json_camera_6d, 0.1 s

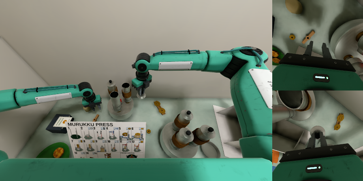R 33 13 575, 0 68 73, 78 -46 43, 16. L -296 137 684, 0 68 73, 95 -23 21, 33. Base. Head 0 47. Camera 719, 0 -68 -73
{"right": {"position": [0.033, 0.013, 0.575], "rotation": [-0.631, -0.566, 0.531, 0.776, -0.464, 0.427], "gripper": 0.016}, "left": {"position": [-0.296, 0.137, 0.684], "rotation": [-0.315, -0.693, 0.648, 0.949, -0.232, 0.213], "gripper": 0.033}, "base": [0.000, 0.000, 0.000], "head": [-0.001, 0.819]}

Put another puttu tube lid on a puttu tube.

{"right": {"position": [0.012, -0.026, 0.554], "rotation": [-0.501, -0.630, 0.593, 0.865, -0.369, 0.340], "gripper": 0.000}, "left": {"position": [-0.297, 0.137, 0.684], "rotation": [-0.315, -0.693, 0.648, 0.949, -0.233, 0.213], "gripper": 0.033}, "base": [0.000, 0.000, 0.000], "head": [-0.001, 0.819]}
